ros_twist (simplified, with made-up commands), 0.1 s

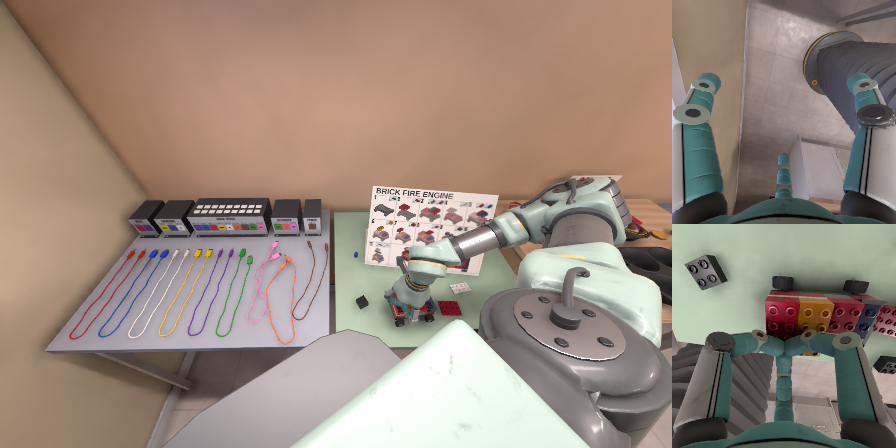R 243 -364 75, 2 0 -100, -77 -64 -2, 0, tips 0 -8 127, 7 4 127, -6 4 127. L 268 411 428, 0 0 -100, 25 -97 0, 142, tips 0 82 147, 71 -41 147, -71 -41 147. Base. Head -31 45. Camera 89 -35 726, 61 -37 -71, -51 -86 0

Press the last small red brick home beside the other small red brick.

right_twist: {linear: {x: 0.023, y: 0.009, z: 0.089}, angular: {x: 0.02, y: -0.07, z: 0.01}}
right_gripper: {position: 0.000}
right_thumb: {thumb_x: 0.000, thumb_y: 0.012, thumb_z: -0.005}
right_index: {index_x: -0.017, index_y: -0.011, index_z: -0.010}
right_middle: {middle_x: 0.013, middle_y: -0.007, middle_z: -0.010}
left_twist: {linear: {x: 0.003, y: -0.005, z: 0.000}, angular: {x: 0.00, y: 0.00, z: 0.00}}
left_gripper: {position: 0.142}
left_thumb: {thumb_x: 0.000, thumb_y: 0.000, thumb_z: 0.000}
left_index: {index_x: 0.000, index_y: 0.000, index_z: 0.000}
left_middle: {middle_x: 0.000, middle_y: 0.000, middle_z: 0.000}
cmd_vel: {linear: {x: 0.000, y: 0.000}, angular: {z: 0.00}}
head: {pan: 0.00, tilt: 0.00}
